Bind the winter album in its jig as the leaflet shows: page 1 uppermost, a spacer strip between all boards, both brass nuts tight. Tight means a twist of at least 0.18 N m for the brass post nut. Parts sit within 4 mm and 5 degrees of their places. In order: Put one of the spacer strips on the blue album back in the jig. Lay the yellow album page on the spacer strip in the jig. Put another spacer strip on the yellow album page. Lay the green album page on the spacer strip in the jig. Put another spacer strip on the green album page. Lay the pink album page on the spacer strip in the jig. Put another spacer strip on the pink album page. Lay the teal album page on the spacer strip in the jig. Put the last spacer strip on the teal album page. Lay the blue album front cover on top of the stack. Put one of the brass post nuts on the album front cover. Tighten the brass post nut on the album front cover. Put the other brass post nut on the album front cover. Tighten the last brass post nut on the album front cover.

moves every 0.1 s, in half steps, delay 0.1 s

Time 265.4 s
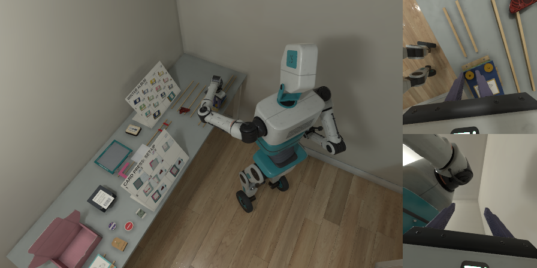C557 R644804497464411527540512591090e679813425 L509859543501600500425501566035e490788470

L500500500
hold
hold
hold
L500500500500518500500
L500500500500550500500
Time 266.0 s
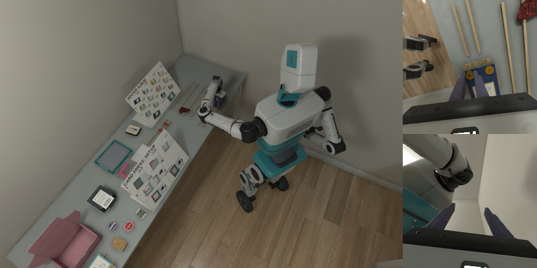C557 R644804497464411527540512591090e678813425 L509860543501600500424501564023e491788470

L500500500500582500500
L500500500501604501500
L500500500501614501500
L500500500501616501500
L500500500503618500500
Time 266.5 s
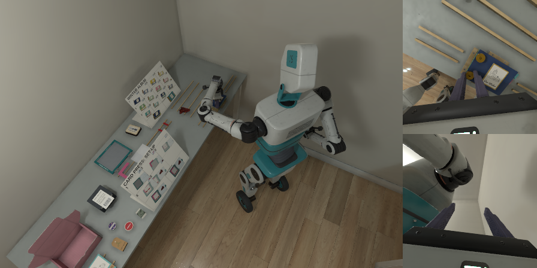C557 R644804497464411527540512591090e678813425 L509860543500600500508500600023e490786471

L500500500501618499500
L500500500500618500500
L499500501503618500500
L499500501501618499500
L501500501501618499500
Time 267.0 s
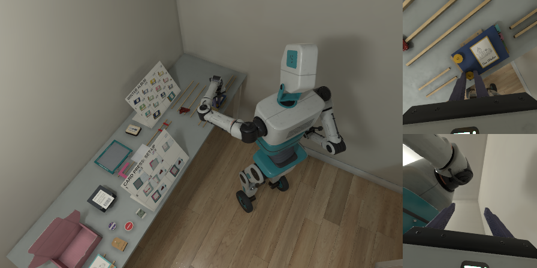C557 R644804497464411527540512591090e678813425 L509860543500600500588500547023e490784471

L501500501501618499500
L501500501501618499500
L501500501501618499500
L501500501501618499500
L501500501501618499500
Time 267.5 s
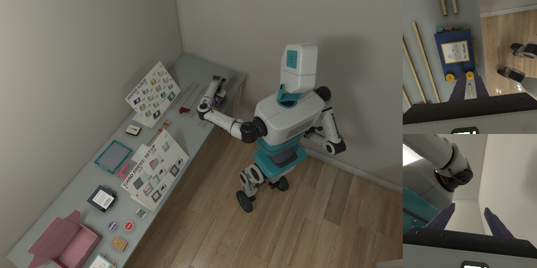C557 R644804497464411527540512591090e678813425 L509860543500600500581500442023e490782471

L500500500501618499500
L500500500501618499500
L500500500501618499500
L500500500500618500500
L500500500500618500500
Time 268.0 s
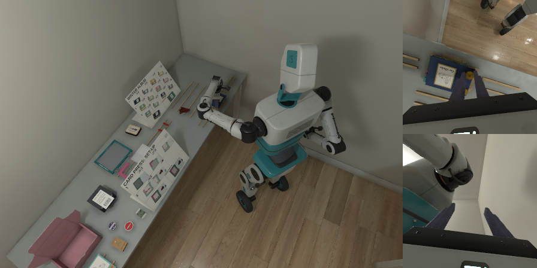C557 R644804497464411527540512591090e678813425 L509860543501600500484500401023e489781471

L500500500500618500500
L500500500500618500500
L500500500501608499500
L500500500501594499500
L500500500500566500500
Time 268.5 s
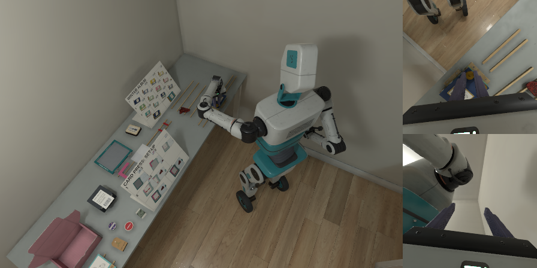C557 R644804497464411527540512591090e679813425 L509860543501600500406500466023e489780472

L500500500500530500500
hold
hold
L500500500501500499512
hold
hold
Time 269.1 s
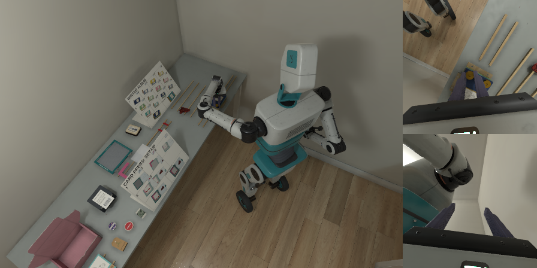C557 R644804497464411527540512591090e678813425 L509860543500600500401500487023e489779472

hold
hold
hold
L500500500500494500500
L500500500500466500500
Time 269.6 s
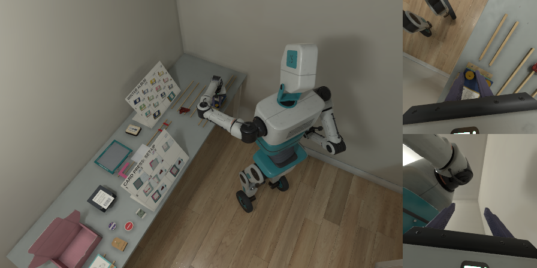C557 R644804497464411527540512591090e678813425 L509860543501600500401501487035e489779472

L500500500500434500500
L500500500500408500500
L500500500500390500500
L500500500499384499500
L500500500499382499500
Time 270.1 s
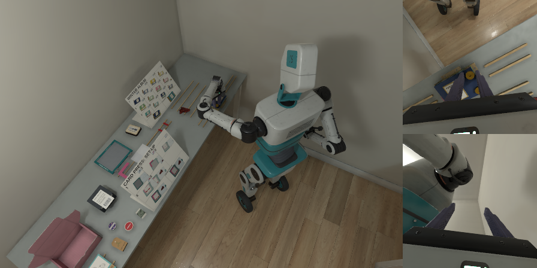C557 R644804497464411527540512591090e678813425 L509860543500600500430501428035e489780471

L500500500500382500500e500498503
L500500500499382501500
L500498500500382500500
L500500500500382500500
L500500500500382500500
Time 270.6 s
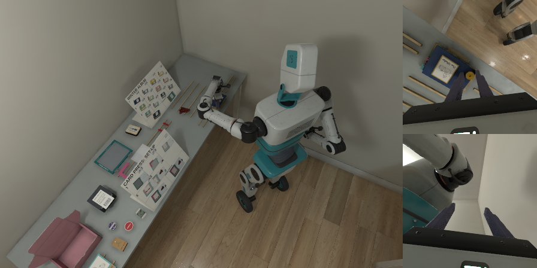C557 R644804497464411527540512591090e678813425 L509860543500600500533500406035e489781472

L500500500500382500500
L500500500500382500500
L500500500499382499500
L500500500500384500500
L500500500500384500500
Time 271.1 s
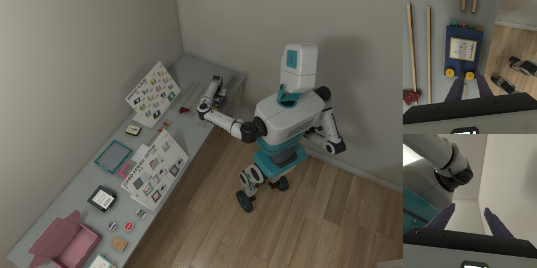C557 R644804497464411527540512591090e679813425 L509860543501600500599499488035e490783471

L500500500500382500500
L500502500500382500500
L500500500500382500500
L500500500499382499500
L500500500499382499500
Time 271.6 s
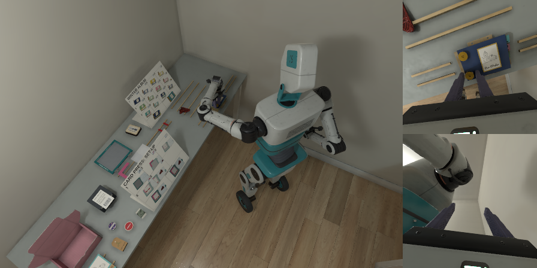C557 R644804497464411527540512591090e678813425 L509860543501600500545499589035e490785471

L500500500499382501500
L500500500499382501500
L500500500500386500500
L500500500500398500500
L500500500499418499465
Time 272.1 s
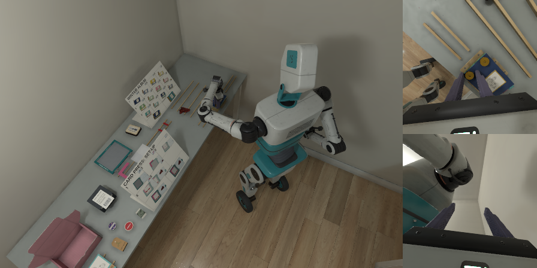C557 R644804497464411527540512591090e679813425 L509860543500600500450500587035e490787470

L500500500499452499500
L500500500
hold
hold
hold
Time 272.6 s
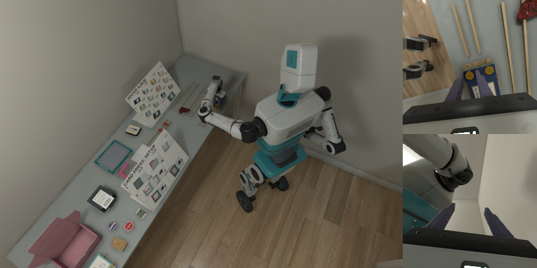C557 R644804497464411527540512591090e678813425 L509860543501600500420501561035e491788470

hold
hold
L500500500500506500500
L500500500500534500500
L500500500501566501500
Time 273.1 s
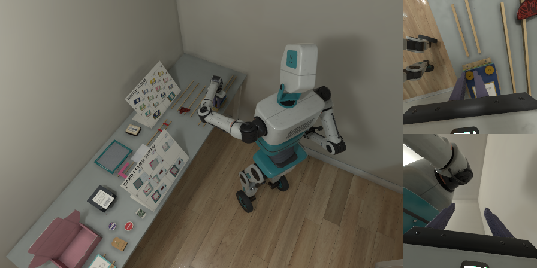C557 R644804497464411527540512591090e679813425 L509860543501600500422501562023e491788470

L500500500501592501500
L500502500500608500500
L500502500500616500500
L500502500503618500500
L500502500503618500500
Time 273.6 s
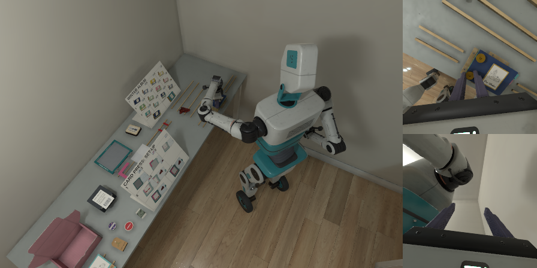C557 R644804497464411527540512591090e678813425 L509860543500600499496501600023e490786471

L500502500503618500500
L500500500501618499500
L500500500501618499500
L500502500501618499500
L501502501501618499500
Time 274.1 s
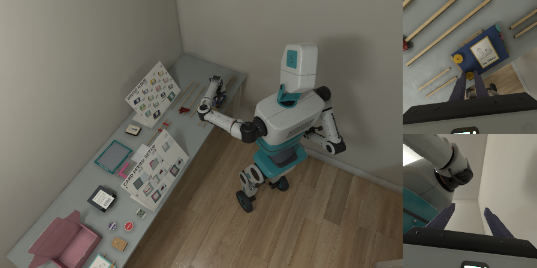C557 R644804497464411527540512591090e678813425 L509860543500600500588500548023e490784471

L501502501501618499500
L501502501501618499500
L500500500501618499500
L500500500501618499500
L500500500501618499500
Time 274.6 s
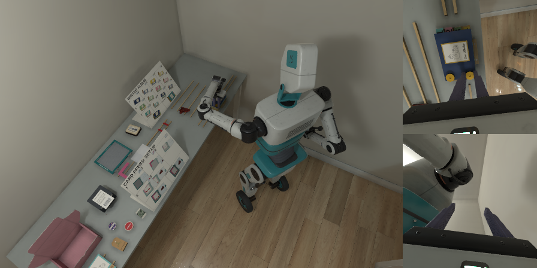C557 R644804497464411527540512591090e678813425 L509860543500600500582500442023e489782471

L500500500500618500500
L500500500500618500500
L501502501500618500500
L500502500500618500500
L500500500501618499500
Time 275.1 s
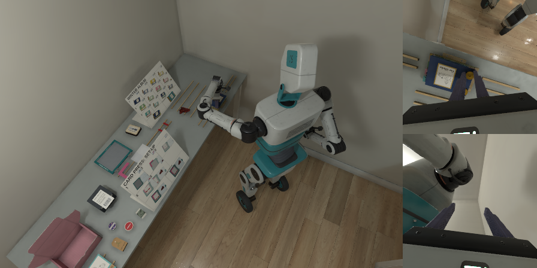C557 R644804497464411527540512591090e678813425 L509860543500600500484500401023e489781472

L500500500501618499500
L500500500500616500500
L500502500500602500500
L500502500501582499500
L500500500501548499500
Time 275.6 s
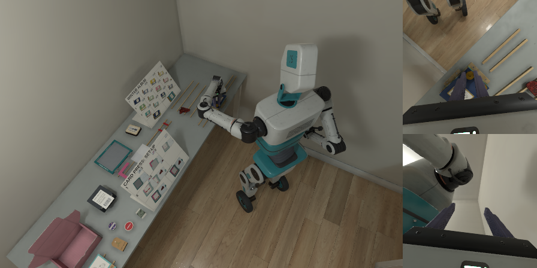C557 R644804497464411527540512591090e678813425 L509860543500600500406500466023e489780472

hold
hold
hold
L500500500500500500512
hold
hold
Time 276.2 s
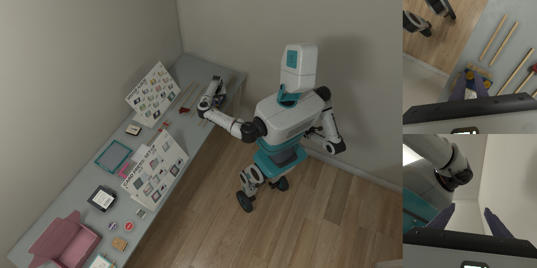C557 R644804497464411527540512591090e679813425 L509860543500600500401500487023e489779472

hold
hold
hold
L501500501500482500500
L500500500500450500500
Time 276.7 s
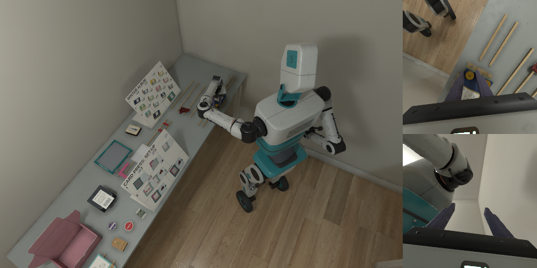C557 R644804497464411527540512591090e679813425 L509860543500600500401500487035e489779472

L500500500500420500500
L500500500500398500500
L500500500500386500500
L500500500500382500500
L500500500500382500500e499498499
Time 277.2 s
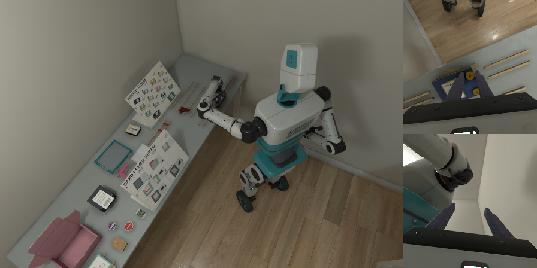C557 R644804497464411527540512591090e678813425 L509860543500600500438500421035e489780472

L500500500500382500500
L499500501500382500500
L500500500499382499500
L500500500500382500500
L500500500500382500500
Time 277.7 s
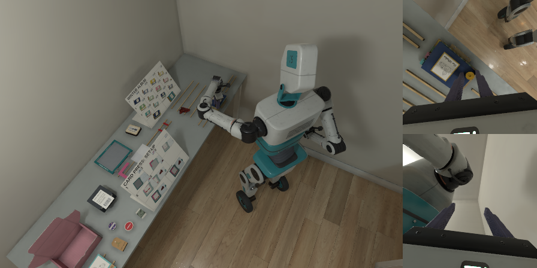C557 R644804497464411527540512591090e679813425 L509860543501600500544499410035e489781472

L500500500500382500500
L500500500500382500500
L500500500500382500500
L500500500500382500500
L500500500500382500500
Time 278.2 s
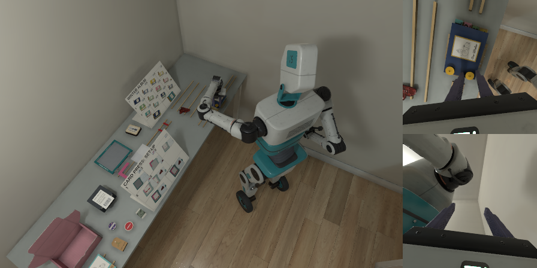C557 R644804497464411527540512591090e679813425 L509860543500600500600500499035e489783471

L500500500500382500500
L500500500499384499500
L500500500499384499500
L500500500499382501500
L500500500499382501500
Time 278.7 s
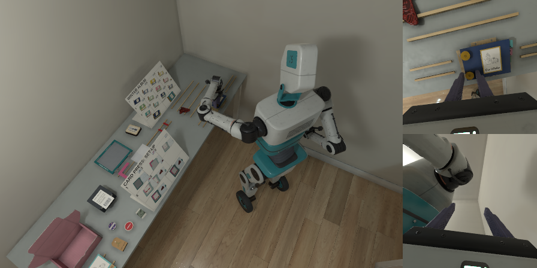C557 R644804497464411527540512591090e679813425 L509860543501600500535500594035e490785471

L500500500500382500500
L500502500500382500500
L500500500500390500500
L500500500499406499500
L501500499499436499465
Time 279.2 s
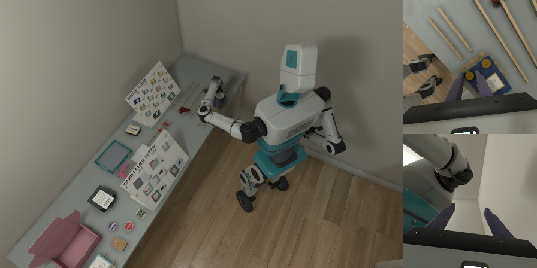C557 R644804497464411527540512591090e679813425 L509860543500600500442500581035e490788470

L500500500500470500500
L500500500
L500500500
hold
hold
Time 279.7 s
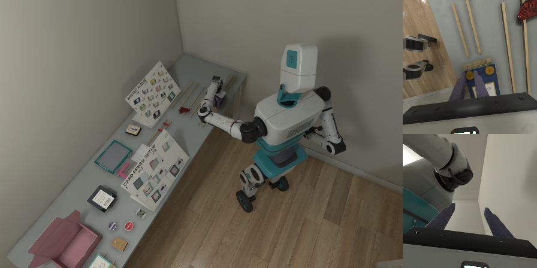C557 R644804497464411527540512591090e679813425 L509860543501600500420500560023e490788470

L500500500500518500500
L500500500500550500500
L500502500500582500500
L500502500500604500500
L500502500500614500500
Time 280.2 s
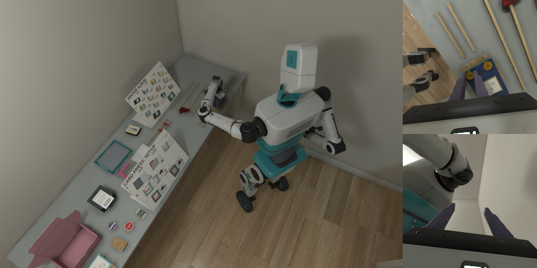C557 R644804497464411527540512591090e679813425 L509860543501600500446500584023e490788470

L500502500500616500500
L500502500501618501500
L500502500501618501500
L500502500500618500500
L500502500501618499500
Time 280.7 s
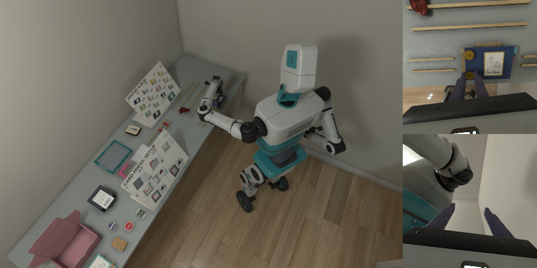C557 R644804497464411527540512591090e679813425 L509860543500600500550500587023e490785471

L500502500501618499500
L500502500501618499500
L501502501501618499500
L501502501501618499500
L501502501501618499500
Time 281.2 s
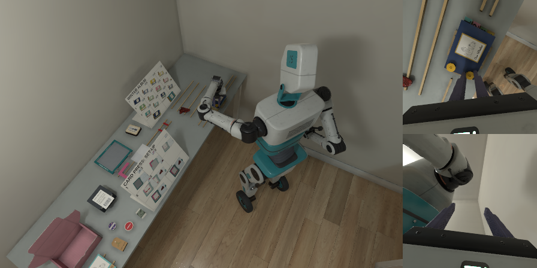C557 R644804497464411527540512591090e679813425 L509860543500600500600500494023e490783471

L501502501501618499500
L501502501501618499500
L501502501501618499500
L501502501501618499500
L501502501500620500500
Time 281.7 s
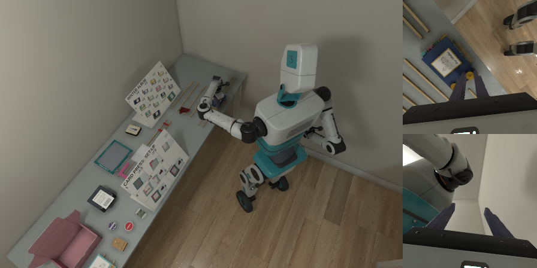C557 R644804497464411527540512591090e679813425 L509860543500600500529500404023e489781471

L501500501500620500500
L500500500500620500500
L500500500501622499500
L500500500501622499500
L501500501500614500500
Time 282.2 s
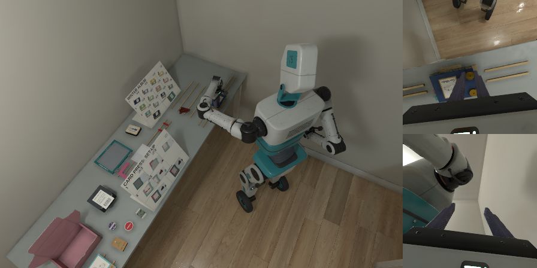C557 R644804497464411527540512591090e679813425 L509860543501600500436501424025e489780472

L501500501501598501500
L500500500501566501500
L501500501500532500500
hold
hold
